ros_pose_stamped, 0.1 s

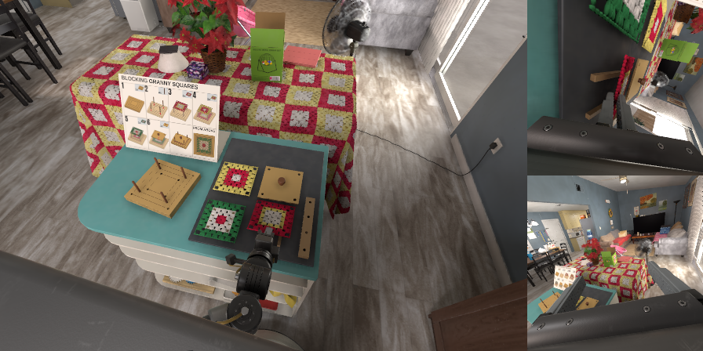R 466 -424 1402, 86 50 -7, 51 -86 6, 110. L 459 99 847, 86 5 -51, 51 3 86, 8. Base. Camera 123 20 1584, 59 17 -79, 27 -96 0
right_pose: {position: {x: 0.4660, y: -0.4240, z: 1.4018}, orientation: {x: -0.700, y: -0.213, z: -0.663, w: 0.158}}
right_gripper: {position: 0.1100}
left_pose: {position: {x: 0.4590, y: 0.0989, z: 0.8468}, orientation: {x: 0.598, y: 0.632, z: 0.359, w: 0.338}}
left_gripper: {position: 0.0077}
base: {forward: 0.0000, left: 0.0000, turn_left: 0.000}

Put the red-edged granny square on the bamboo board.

right_pose: {position: {x: 0.4657, y: -0.4239, z: 1.4021}, orientation: {x: -0.700, y: -0.213, z: -0.663, w: 0.158}}
left_pose: {position: {x: 0.4529, y: 0.1014, z: 0.8626}, orientation: {x: 0.568, y: 0.601, z: 0.410, w: 0.385}}
left_gripper: {position: 0.0000}
base: {forward: -0.0001, left: 0.0000, turn_left: 0.000}
